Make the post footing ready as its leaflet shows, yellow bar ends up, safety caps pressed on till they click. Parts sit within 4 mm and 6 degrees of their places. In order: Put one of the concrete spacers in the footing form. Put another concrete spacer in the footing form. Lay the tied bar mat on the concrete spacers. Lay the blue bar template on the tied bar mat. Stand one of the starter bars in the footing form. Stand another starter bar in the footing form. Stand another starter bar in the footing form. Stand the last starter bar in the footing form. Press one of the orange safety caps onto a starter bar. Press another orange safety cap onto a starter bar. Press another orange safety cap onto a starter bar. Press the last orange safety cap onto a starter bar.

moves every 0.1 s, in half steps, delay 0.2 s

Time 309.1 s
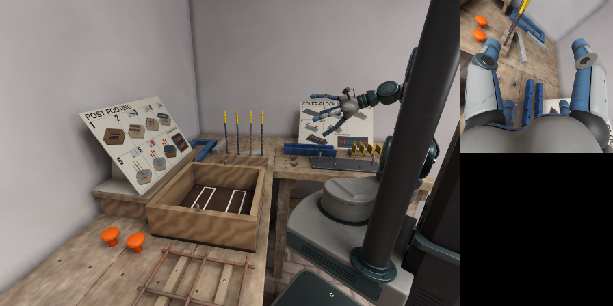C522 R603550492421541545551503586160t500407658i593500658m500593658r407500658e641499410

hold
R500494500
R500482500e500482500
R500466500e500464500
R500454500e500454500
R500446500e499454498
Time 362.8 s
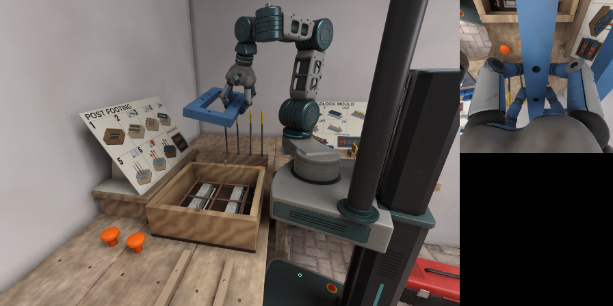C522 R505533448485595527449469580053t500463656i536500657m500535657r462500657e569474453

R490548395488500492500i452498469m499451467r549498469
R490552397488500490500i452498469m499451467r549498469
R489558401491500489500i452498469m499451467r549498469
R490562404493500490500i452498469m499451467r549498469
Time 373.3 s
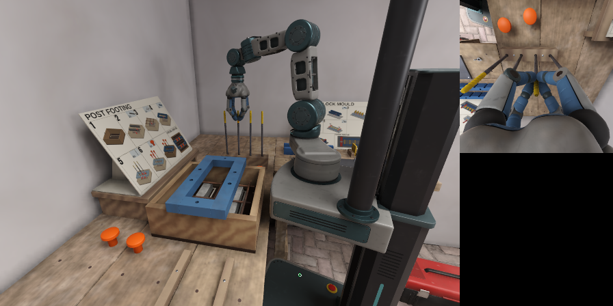C522 R507551498500600500446500584007t500489658i513500658m500515658r485500657e563474453

Rt500508496i490500494m500489495r510500495
Rt500521487i471500479m500470481r529500481
Rt500532477i457500461m500456465r543500464
Rt500533474i455500456m500454458r546500458
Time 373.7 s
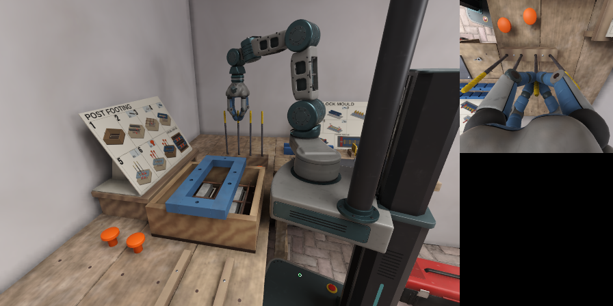C522 R507551498500600500446500584005t500490658i510500658m500514657r486500658e563474453

hold
hold
hold
hold
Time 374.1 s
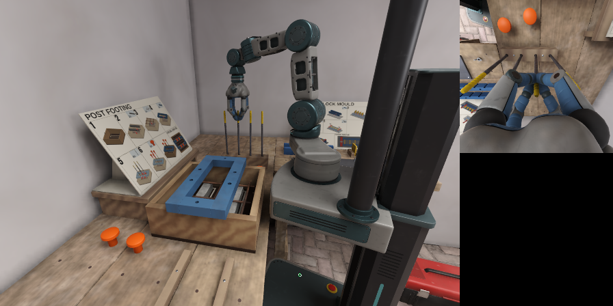C522 R507551498500600500446500584002t500492657i509500657m500513657r487500657e563474453

R500498500
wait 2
R500474500
R500450500
R501436498
R501432498
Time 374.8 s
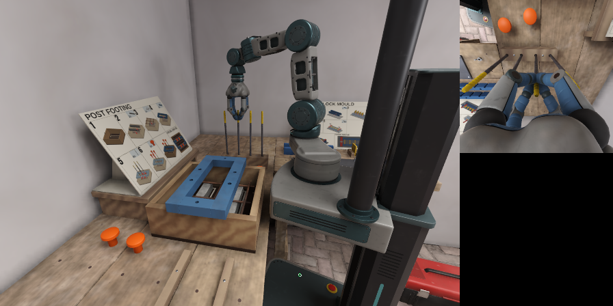C522 R507548498500600500446500584002t500491657i509500657m500513657r487500657e563474453

R497426495
R492424485
R483424464e481498478
R475424441
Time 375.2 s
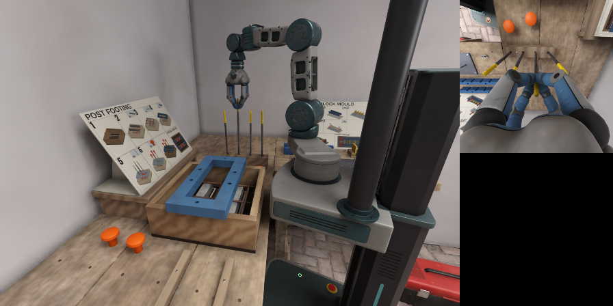C522 R507533497499600500446499584002t500491657i509500657m500513657r487500657e563473451

R466430422
R465438413
R462450406
R458462401
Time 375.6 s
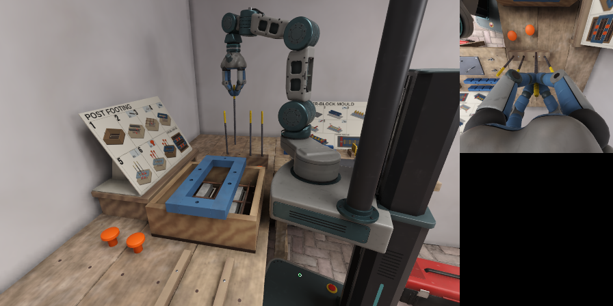C522 R502518484499600501446499584002t500491657i509500657m500513657r487500657e560473446

R457472396
R457476396
R456484394
R456490394
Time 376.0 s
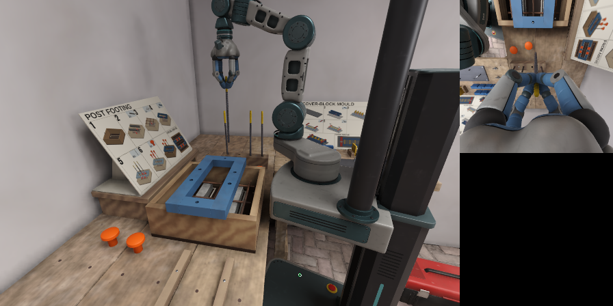C522 R492510461500600501446499584002t500491657i509500657m500513657r487500657e556473441

R456496394
R456500394
R456504394
R456508394
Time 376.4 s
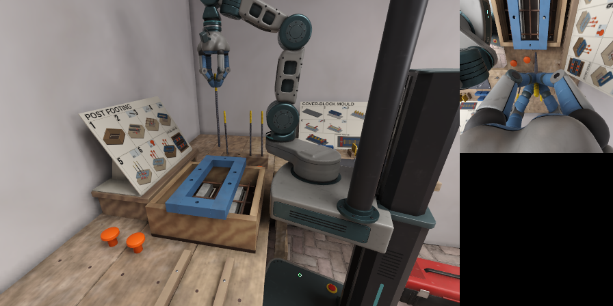C522 R483508439500600501446499584002t500491657i509500657m500513657r487500657e548473437

R458512394e452498480
R459516397
R464518408
R467518420
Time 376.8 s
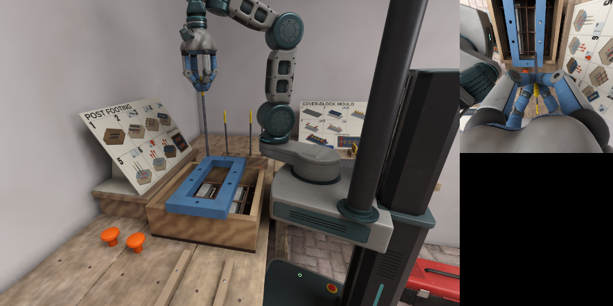C522 R475510419500600501446499584002t500491657i509500657m500513657r487500657e539473432

R474518438
R482516455
R490510476
hold
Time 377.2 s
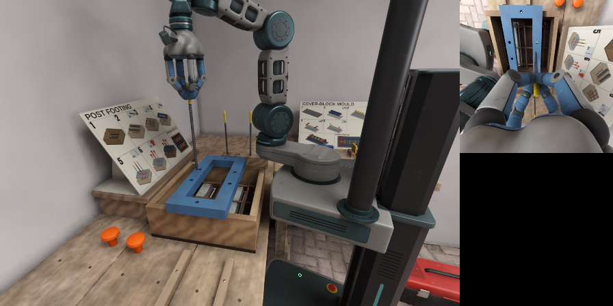C522 R469514404500600501446500584002t500491657i509500657m500513657r487500657e532473427

R500500500
hold
hold
R501498498
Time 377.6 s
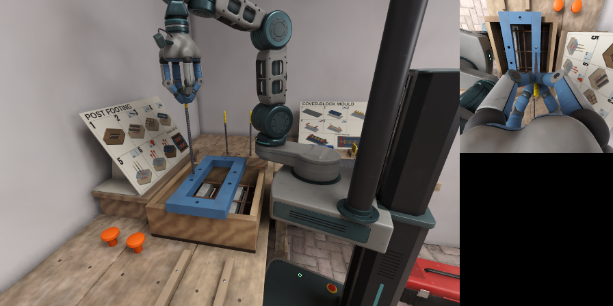C522 R468515402500600500446500584002t500491657i509500657m500513657r487500657e531473427

R500498494
R497498489
R497498489
R496498491
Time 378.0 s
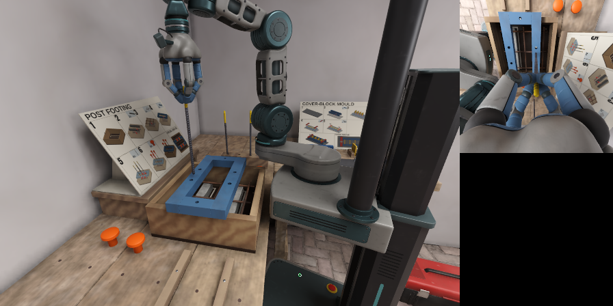C522 R468515401500600500446500584002t500491657i509500657m500513657r487500657e531473426

R496498491
R497498489
R497500489
R497502489
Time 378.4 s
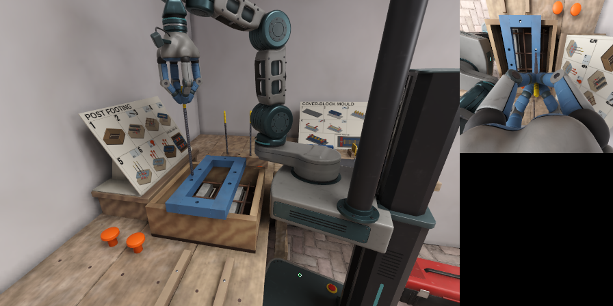C522 R467515398500600500446500584002t500491657i509500657m500513657r487500657e529473425

R498504491m499455458
R499504496
R501506498
R500508500r544499459
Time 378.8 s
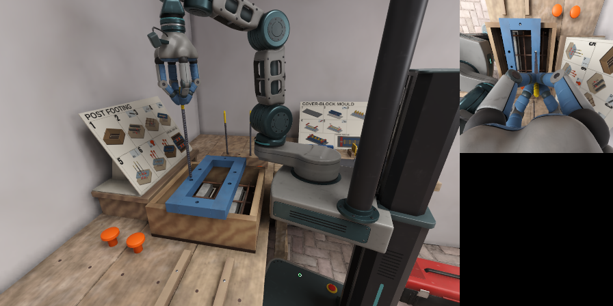C522 R466516396500600500446500584002t500491657i509500657m500513657r487500657e529473424

R500510500
R500510500m499455458
R500510500m499455458
R502510501m499455458
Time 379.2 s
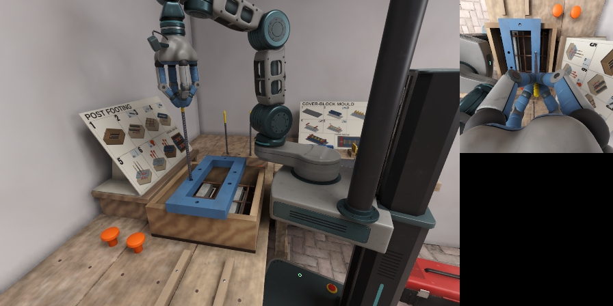C522 R466518396500600500446500584002t500491657i509500657m500513657r487500657e529473425

Rm499455458
Rm499455458
Rm499455458
Rm499455458
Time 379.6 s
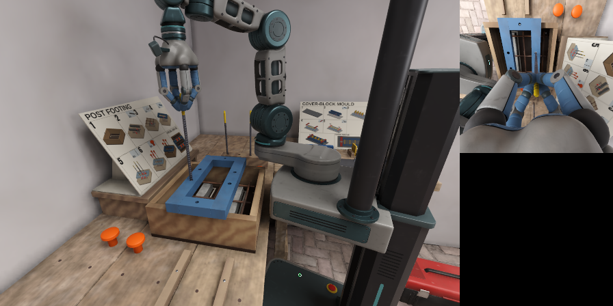C522 R466520396500600500446500584002t500491657i509500657m500513657r487500657e530473425

Rm499455458
R501508498t500529479i460500464m499459465r540499467
R501524496t500524484i466500473m499465474r533499476
R503538497t500519488i473500480m499472481r526499483
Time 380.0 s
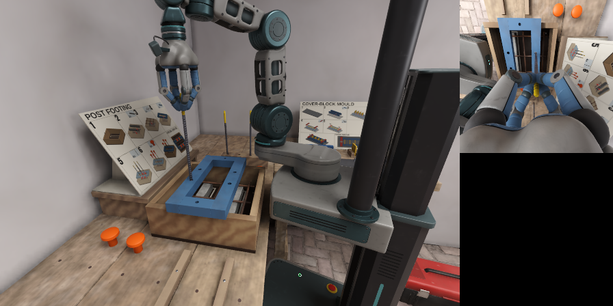C522 R466520396500600500446500584002t500491657i509500657m500513657r487500657e530473425

R503546497t500514492i480500487m499480488r518499489
R503550497t500512494i484500490m499483490r515499492
R502554499t500510495i486500491m499485492r513499493
R502550501t500509495i487500492m499487493r511499494
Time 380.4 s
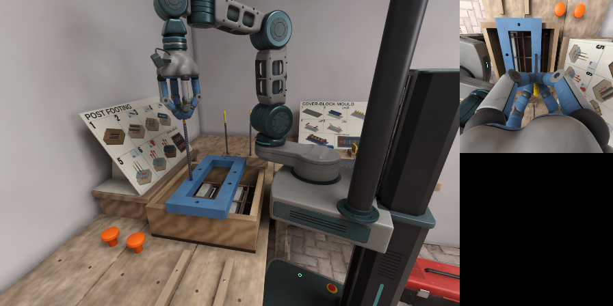C522 R467528396500600500446500584003t500491657i510500658m500513657r487500657e531473426

R499544502t500508496i489500494m499488494r510499495
R499536502m499489494r509499495
R500528500i490500495m499489495r509499496
R502516501t500507497m499490495r508499496
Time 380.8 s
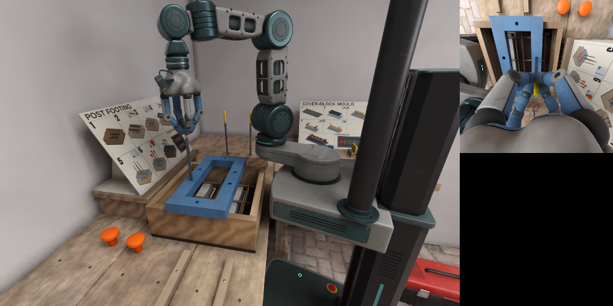C522 R467540396500600500446500584004t500490658i510500658m500514657r486500657e532473427

Ri491500495m499490495r508499496
Rm498490495r508499496
Rm498490495r508498496
Rm498491495r507498496
